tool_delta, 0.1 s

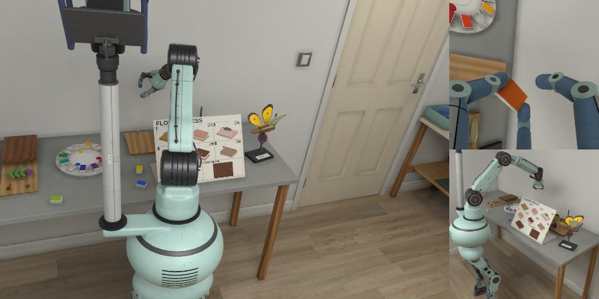R -282 797 1695, -63 71 30, 4 -35 94, 42, tips 0 -31 146, 21 12 145, -28 16 146. Base. Camera 1113, 7 54 84, 99 -12 0

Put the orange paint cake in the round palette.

R500500500500500500485t500505499i500500500m505494498 B494530501
